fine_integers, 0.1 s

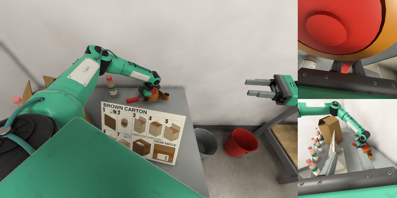R 614 -115 419, -20 96 -21, 98 20 0, 50. L 587 403 54, -39 36 -85, -70 -72 1, 22. Base. Head 31 50. Camera 125 40 758, 55 33 -77, 51 -86 0
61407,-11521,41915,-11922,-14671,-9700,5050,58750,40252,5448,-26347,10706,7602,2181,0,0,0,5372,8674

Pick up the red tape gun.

61320,-11541,41946,-11916,-14665,-9711,5050,58829,37388,9791,-27210,10371,7590,0,2,7,1,5367,8674
